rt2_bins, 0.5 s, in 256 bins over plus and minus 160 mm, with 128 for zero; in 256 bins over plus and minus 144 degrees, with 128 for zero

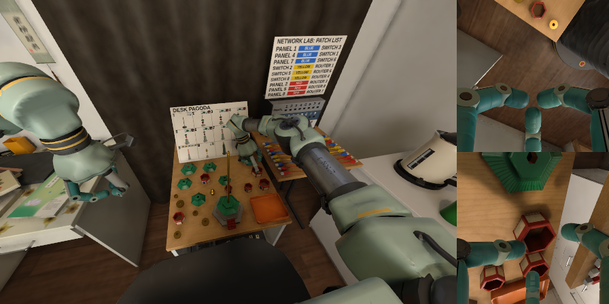R 600 -275 58, -22 -34 -91, -48 -78 41, 55, tips 0 -18 133, 38 22 147, -39 22 147. L 392 206 287, 0 0 -100, -50 -87 0, 11, tips 0 14 132, 12 -7 132, -12 -7 132. Base. Camera 109 -20 613, 73 -18 -66, -24 -97 0

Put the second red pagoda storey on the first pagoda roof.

0 125 124 105 128 128 128 156 128 128 128 128 128 128 128 128 128 128 128 128 128 128 128 235 128 128 128 128 128 128 128 128 128 128 128 128
